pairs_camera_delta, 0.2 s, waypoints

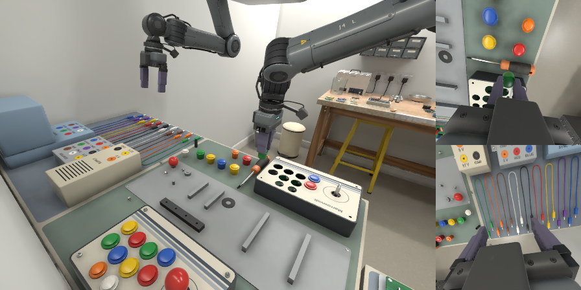R -251 -225 765, -14 93 35, -80 -31 51, 94. L 148 8 636, -4 88 48, 61 -36 71, 23. Base. Camera 400, 4 -88 -48

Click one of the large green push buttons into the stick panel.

R: position x=+0 y=+0 z=+0 rotation rx=+0.1 ry=+0.0 rz=+0.0 | L: position x=+46 y=+17 z=-37 rotation rx=+0.1 ry=+0.0 rz=+0.0 grip=-23 | base forward=+0 left=+0 turn_left=+0.0
